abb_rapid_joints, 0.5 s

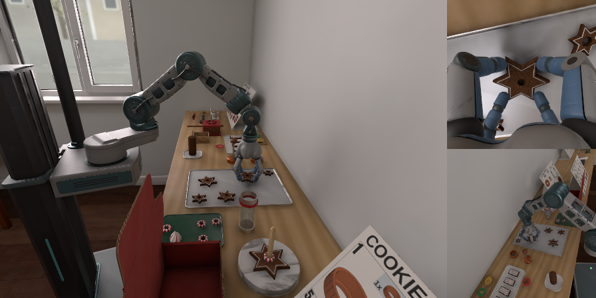R joints -26 53 44 90 0 45 45, 599 -127 32, 0 0 -100, 31 -95 0, 69, tips 0 -44 157, 45 0 157, 0 44 157, -45 0 157. Torso joints 574. Base. Camera 190 -887 540, 33 85 -42, 94 -35 2
MoveAbsJ [-26.3,53.5,44.2,90.4,0.0,45.1,44.9], vmax, fine, tool0;
g_MoveTo 68.9;
Set_thumb [0.0,-44.1,156.8];
Set_index [44.6,0.0,157.2];
Set_middle [0.0,43.8,157.3];
Set_ring [-44.7,0.0,157.2];
Set_torso [574.3];
Set_base [0.0,0.0,0.0];

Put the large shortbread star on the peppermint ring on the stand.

MoveAbsJ [-25.0,61.8,37.3,101.0,0.0,41.6,35.3], vmax, fine, tool0;
g_MoveTo 65.0;
Set_thumb [0.0,-42.8,156.5];
Set_index [41.8,0.0,156.7];
Set_middle [0.0,41.9,156.7];
Set_ring [-42.7,0.0,156.7];
